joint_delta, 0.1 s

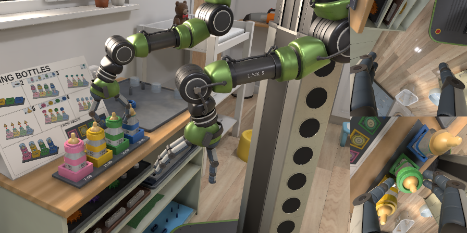R joints -19 -4 86 -7 -55 -165, 435 -105 115, -19 -2 -98, -97 -11 19, 60, tips 0 -39 145, 12 38 146, -12 38 147. L joints 0 -29 107 0 -100 0, 258 219 119, 30 0 -95, -95 0 -30, 126, tips 0 75 145, 12 -74 147, -12 -74 147. Torso joints 784. Base. Camera 429 911 592, -18 -89 -41, -98 17 5

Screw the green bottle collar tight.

R501498503513505471501t500500500i500500500m500500500 B500500500
